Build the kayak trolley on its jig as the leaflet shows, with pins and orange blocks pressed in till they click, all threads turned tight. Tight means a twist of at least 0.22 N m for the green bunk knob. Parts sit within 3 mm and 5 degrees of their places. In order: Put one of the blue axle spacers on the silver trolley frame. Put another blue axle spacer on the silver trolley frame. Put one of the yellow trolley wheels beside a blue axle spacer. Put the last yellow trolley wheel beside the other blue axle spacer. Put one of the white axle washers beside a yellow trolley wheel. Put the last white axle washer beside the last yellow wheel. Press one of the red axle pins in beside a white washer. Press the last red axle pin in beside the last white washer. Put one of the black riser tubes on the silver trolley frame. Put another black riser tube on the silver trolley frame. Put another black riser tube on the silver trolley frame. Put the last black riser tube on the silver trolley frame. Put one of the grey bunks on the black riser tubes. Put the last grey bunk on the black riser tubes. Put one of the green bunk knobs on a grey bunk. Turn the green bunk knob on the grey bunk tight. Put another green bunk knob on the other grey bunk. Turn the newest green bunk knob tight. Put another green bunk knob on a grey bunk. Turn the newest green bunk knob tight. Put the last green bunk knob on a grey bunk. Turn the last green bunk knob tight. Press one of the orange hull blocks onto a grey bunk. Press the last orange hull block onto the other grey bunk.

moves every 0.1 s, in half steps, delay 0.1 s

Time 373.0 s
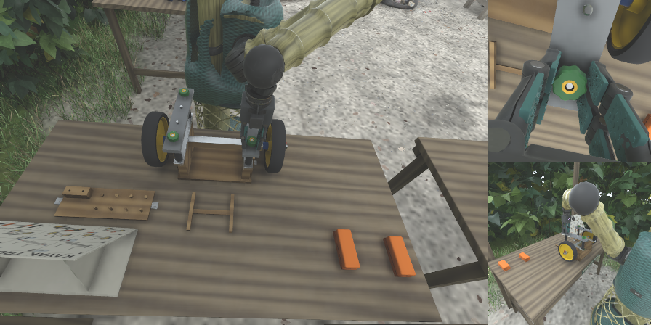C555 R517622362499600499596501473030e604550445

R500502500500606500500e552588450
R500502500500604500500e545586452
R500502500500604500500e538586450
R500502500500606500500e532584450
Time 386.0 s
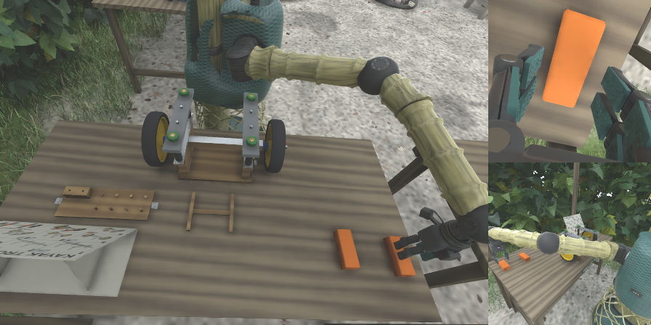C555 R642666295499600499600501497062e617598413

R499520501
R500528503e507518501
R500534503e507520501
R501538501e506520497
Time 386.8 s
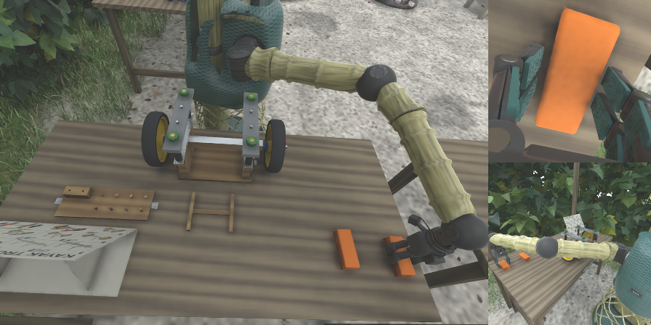C555 R641679295499600500600501497062e618604413

R499510501501500499500e500506500
R501504501
R500500500
hold
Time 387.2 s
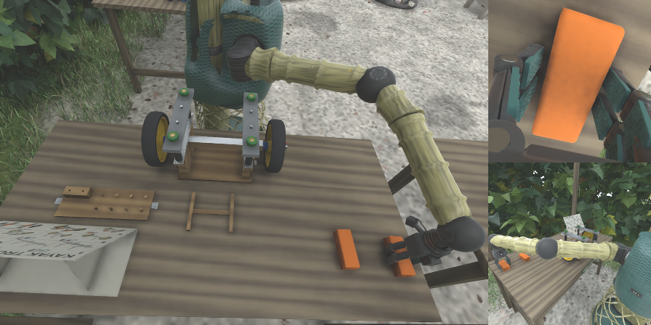C555 R641681295499600500600501497062e618605412

R500498503500500500471
hold
hold
hold
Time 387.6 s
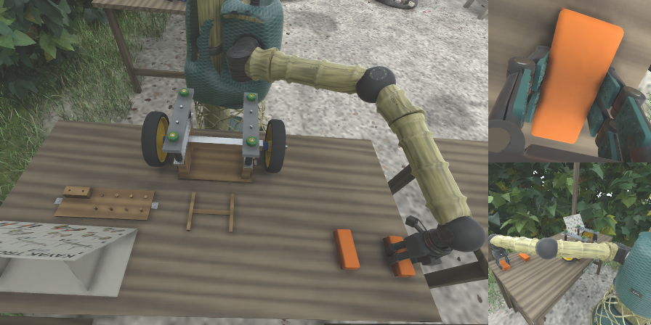C555 R642681295499600500600501497047e618605412

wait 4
R499496501
hold
hold
hold
R499490501
R499480501
R500464503
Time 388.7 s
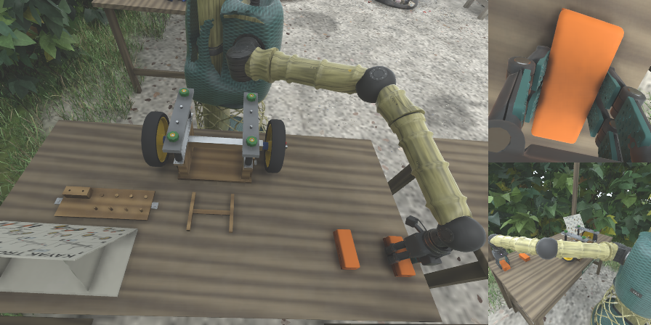C555 R641680295499600500600501497048e618604412

R499452504
R489444508e499474513
R476440516
R459438530
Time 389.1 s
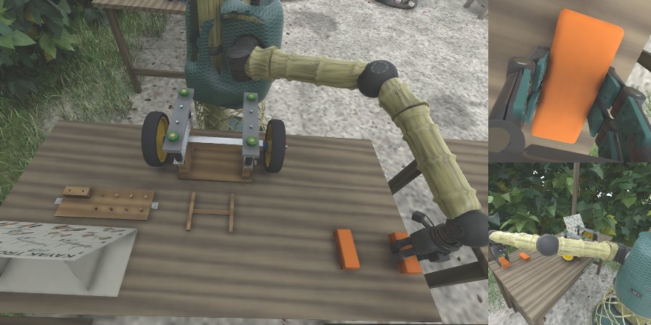C555 R639668297500600500600500497048e618597415

R442438544
R424440557499500501500e510440566
R410442565e510442572
R404442568e503440571
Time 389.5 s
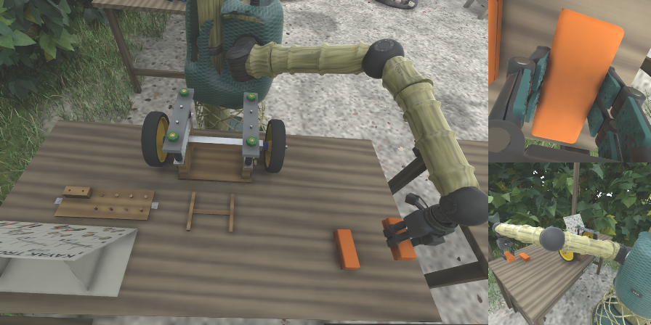C555 R626657307500600499600500497048e620584429

R401442568e496440564
R400444569e493442561
R401444571e490446558
R401444571e486446557
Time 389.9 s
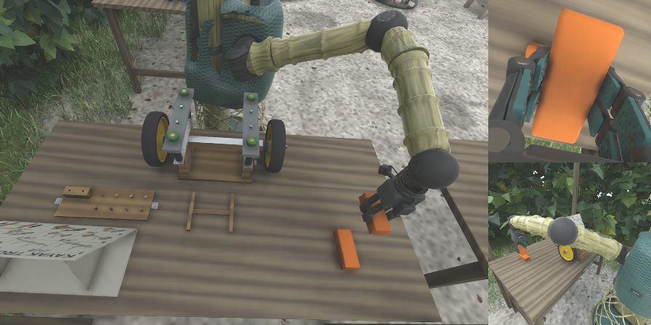C555 R605645322500600499600500497048e618570443

R400444569e483448554
R400444569e480450551
R400444569e476452550
R401444571e475452548
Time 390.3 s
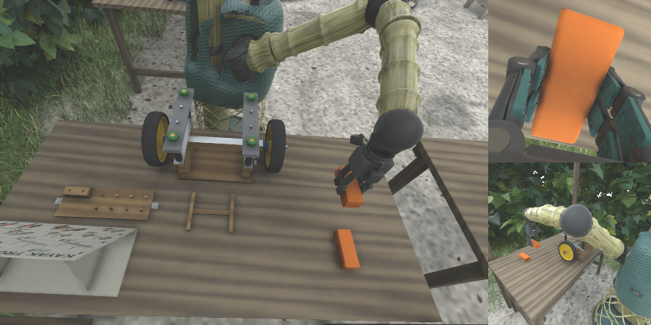C555 R584633337500600499600500497048e614559455

R401444571e473452547
R400446569e470454544
R398450571e469458542
R397456572e469460540
